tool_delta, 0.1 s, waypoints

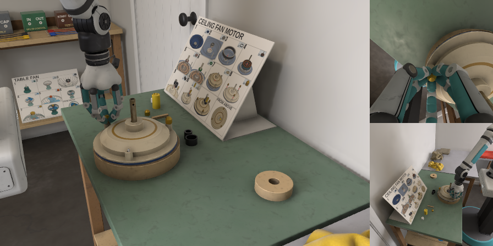R -215 420 857, 2 100 -1, 38 -2 -93, 13, tips 0 -13 146, 14 -4 146, 9 13 146, -8 13 146, -14 -4 146. Base. Camera 511, -1 46 89, 100 1 0

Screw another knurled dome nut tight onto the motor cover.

R502501498499499578487t500506497i492502496m492493494r506490494l509504495 B500500500
